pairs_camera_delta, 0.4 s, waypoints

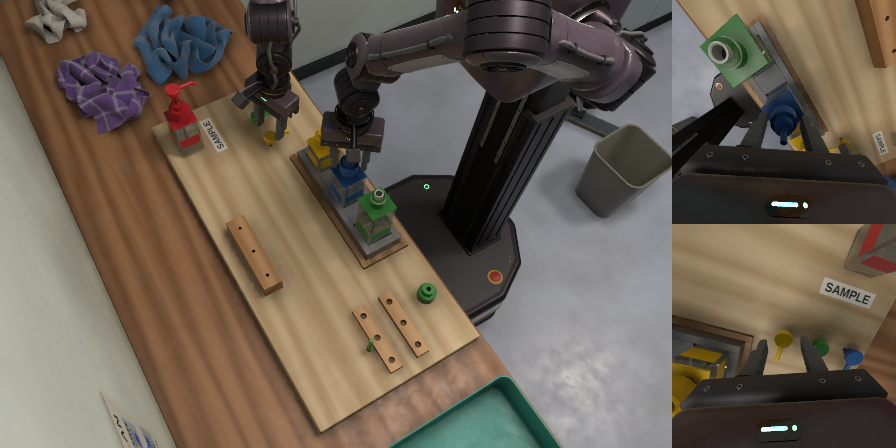R -144 -211 1330, -13 52 84, -78 -58 23, 47. L 26 -121 1194, -4 48 88, -99 -12 2, 47. Base. Camera 1168, 3 -48 -88

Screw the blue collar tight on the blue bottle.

R: position x=+0 y=+0 z=+0 | L: position x=+0 y=+0 z=+1 rotation rx=+0.7 ry=-8.2 rz=-14.9 | base forward=+0 left=+0 turn_left=+0.0
